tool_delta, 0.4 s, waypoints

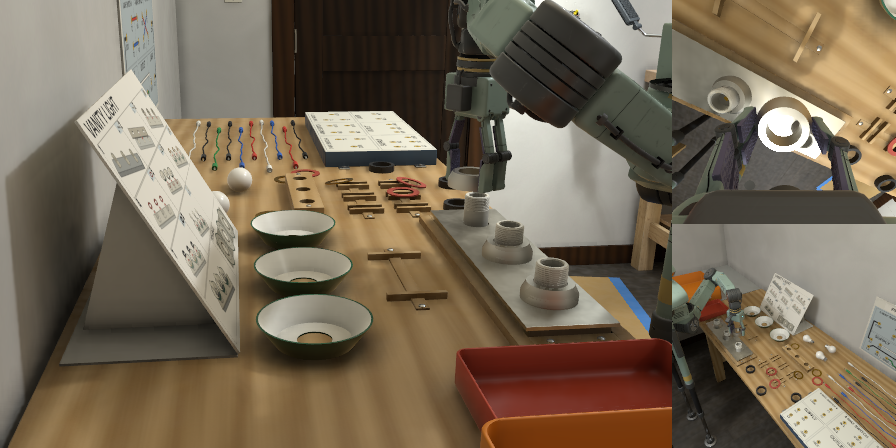R 205 282 1102, 0 100 -1, -57 1 82, 68. Base. Camera 1253, 0 31 95, 100 -1 0

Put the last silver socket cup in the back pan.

R450534507499499500490 B500500500
